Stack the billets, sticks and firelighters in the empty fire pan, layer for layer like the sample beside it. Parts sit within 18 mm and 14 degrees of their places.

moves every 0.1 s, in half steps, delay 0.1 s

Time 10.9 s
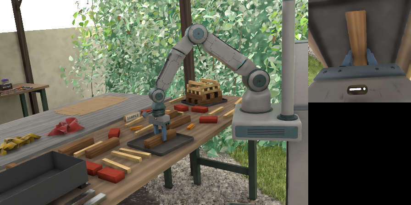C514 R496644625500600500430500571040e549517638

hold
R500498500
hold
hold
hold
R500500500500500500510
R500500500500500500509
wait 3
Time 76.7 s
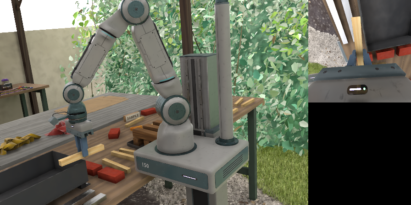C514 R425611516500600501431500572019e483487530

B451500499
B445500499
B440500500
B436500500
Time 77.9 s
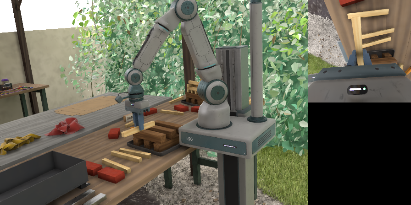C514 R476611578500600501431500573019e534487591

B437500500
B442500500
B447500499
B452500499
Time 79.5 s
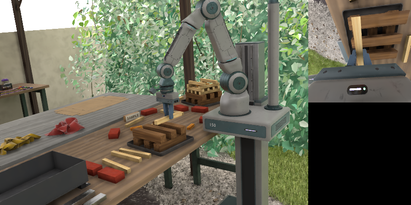C514 R508615615500600501430500572019e562489629

R502550496
R502536499500500500510
R500516500
R500504500
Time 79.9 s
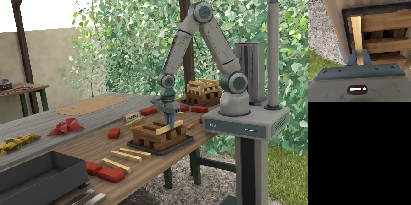C514 R508626613501600501430500571029e553492626

hold
hold
hold
R500478500
R499452503500500500515
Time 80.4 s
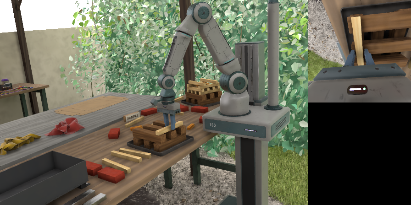C514 R508626613501600501430500571029e553493626

R497426514498506501500
R496416527500514500500
R494426542500524500500
R493442552500534500500
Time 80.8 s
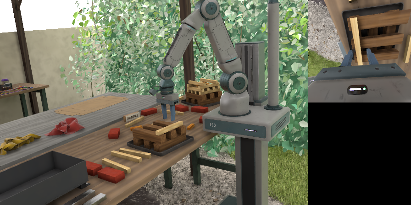C514 R508613616500600500433500575044e564488629

R494458558500538500500
R497468562500540500500
R500478564500540500500
R501484565500538500500
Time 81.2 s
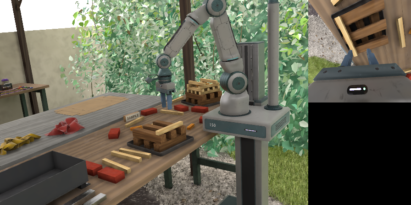C514 R506603627500600500455500589044e572486633

R504490566502538499500
R505494568502538499500
R510496567500538500500
R512500568500540500500
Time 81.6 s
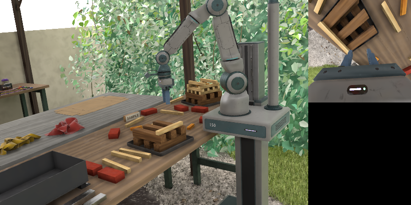C514 R507600641500600500482500598044e574485636

R514502567500540500500
R516504566500538500500
R518506565500538500500
R520508565500540500500
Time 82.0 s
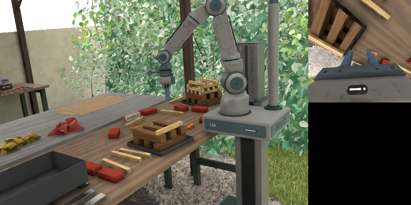C514 R510601656500600500510500599044e575485638

R522510564502538499500
R524510563502538499500
R527512561500538500500
R529512560500540500500
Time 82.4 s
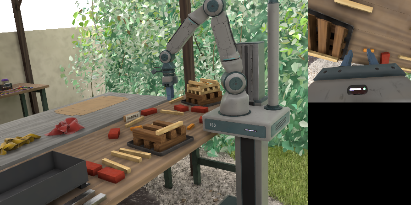C514 R514602669501600500538500592044e574485640

R530514559500540500500
R530514559500538500500
R533514559500538500500
R535514558502538499500
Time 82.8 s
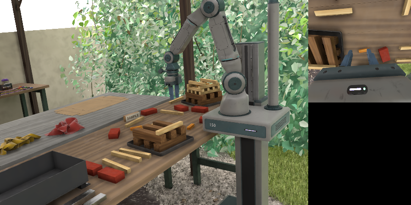C514 R521605682500600499563500578044e571486643

R537514555502538499500
R538516552500538500500
R541516552500540500500
R542516551500540500500
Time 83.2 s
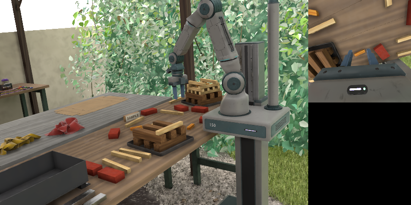C514 R528609694500600499582500557044e569487647

R544516550500538500500
R544516550500538500500
R545516548502538499500
R548514545502540499500
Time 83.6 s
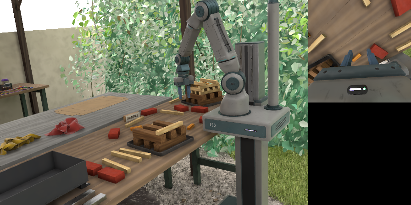C514 R537612704500600499595500531044e565489652

R550514544500538500500
R550514544500538500500e494510532
R551516543500538500500
R554514539500540500500
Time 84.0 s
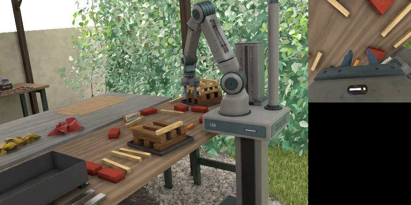C514 R548615714500600499600500503044e563491657

R555514538500540500500
R556514536502538499500
R558514534502538499500
R559512533500538500500
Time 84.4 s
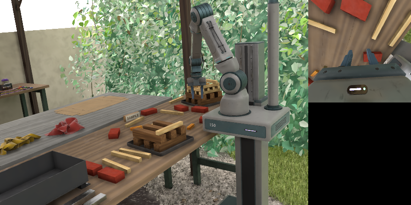C514 R559618722500600499597500475044e562493664

R560510531500538500500
R562510530500538500500
R567508526500532500500
R567508524500526500500
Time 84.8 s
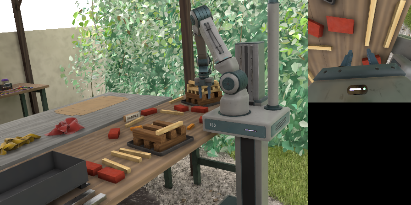C514 R572621729500600499586500449044e561496672

R557506516502516499500
R544502510
R524500504500502500500
hold
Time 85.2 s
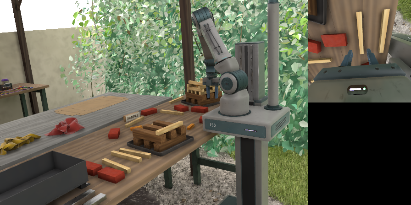C514 R584622732500600500579500438044e564497677

hold
hold
R509522506
R516546514
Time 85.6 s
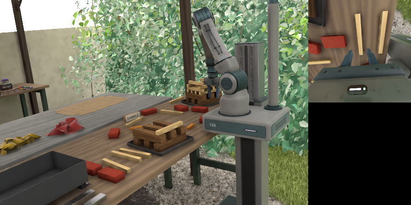C514 R585622733500600499578500438044e565498678

R519570519
R518582517
R514580510
R506570506
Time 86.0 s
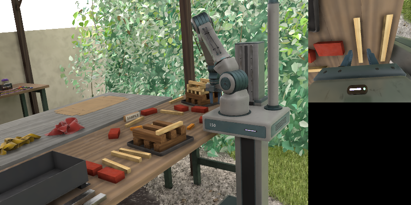C514 R589635736500600499578499438044e565505690

R501552502
R500534500
R500516500
hold
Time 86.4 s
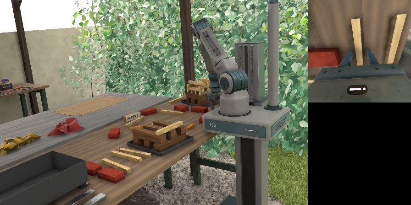C514 R589647736500600499578500438044e566512699

hold
R500500500500502500469
hold
hold
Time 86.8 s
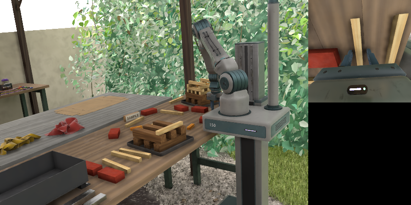C514 R589648736500600499578500437042e566512699

hold
hold
R500500500500498500493
hold
hold
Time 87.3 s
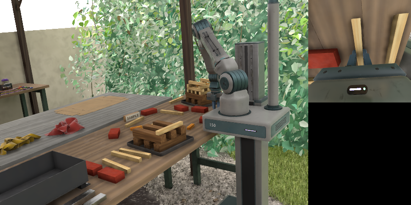C514 R589648736500600499578500438019e566512699

R499476498
R496452498
R485428495500492500500
R473418491500484500500
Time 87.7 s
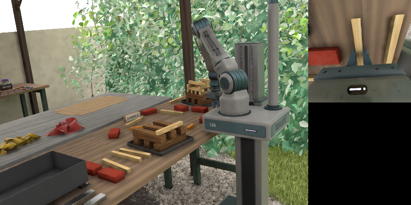C514 R589643736500600499578500438019e566509696

R461426487500474500500
R454442484500466500500
R450456482500460500500
R447464477500460500500
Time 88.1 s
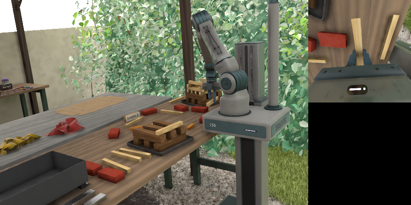C514 R582628734500600500588500453019e564500682

R445470473500460500500
R444474472500462500500
R445478469500462500500
R445480466500462500500
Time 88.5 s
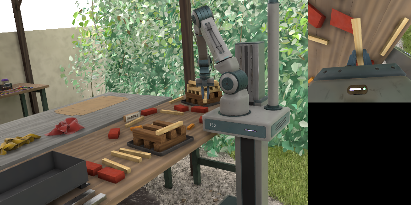C514 R570621729500600500598500480019e564495672

R444484464500460500500
R444486464500460500500
R446488461499462498500
R447488458499462498500
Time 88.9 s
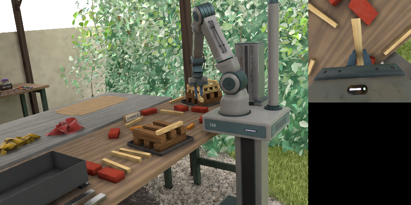C514 R558618721500600500600500509019e564492664

R447490458498462501500
R449492457498462501500
R450492456500462500500
R451492453500460500500
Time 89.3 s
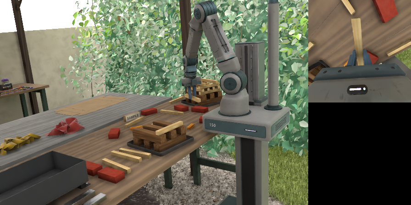C514 R547615712500600499593500536019e565490658

R451494453500460500500
R453496452500462500500
R452496450498462501500
R455494448498460501500
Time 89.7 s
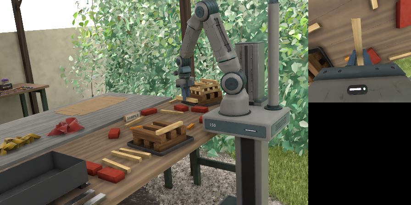C514 R537614702501600500579499561019e566489653

R458496449500460500500
R457498447500462500500
R458498446500462500500
R460498445500462500500
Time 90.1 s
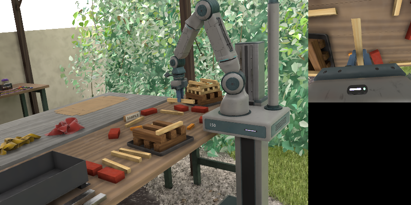C514 R528613691501600500558500581019e566488649

R462498444498462501500
R462498444498462501500
R463498443500460500500
R465498442500460500500
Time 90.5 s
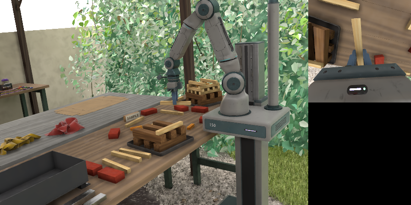C514 R520613680501600500533500594019e566488646

R467500441500462500500
R468500442500462500500
R469500439500460500500
R470500438498460501500
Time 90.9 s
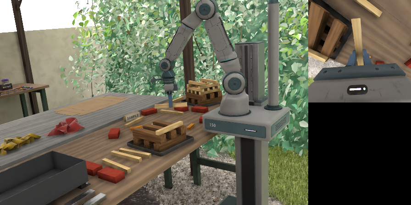C514 R512613667501600500505499600019e565488642

R472502437498462501500
R475502438500462500500
R476502437500462500500
R478502436500462500500
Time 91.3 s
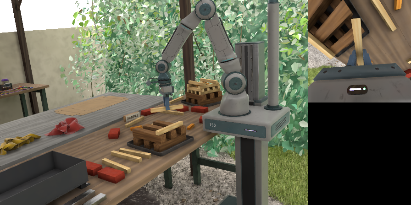C514 R507613654501600500476500597019e563488639

R481502436498462501500
R481502434498460501500e490502492
R483504433500460500500e488504493
R486506430500462500500
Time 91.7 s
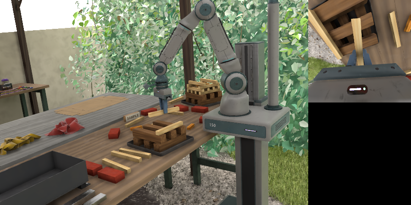C514 R502614640500600500450500586019e561489637

R490508428500470500500
R494512431500478500500
R497518447500488500500
R500522469
